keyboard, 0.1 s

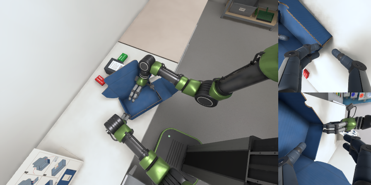R -59 754 315, -43 52 -74, -21 -85 -48, 92, tips 0 -56 145, 12 53 147, -12 53 147. L -115 830 196, 22 80 56, -34 60 -72, 29, tips 0 27 146, 12 -20 145, -12 -19 145. Base. Camera 903, -4 91 42, 100 4 0

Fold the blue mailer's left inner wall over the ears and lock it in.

L> x15
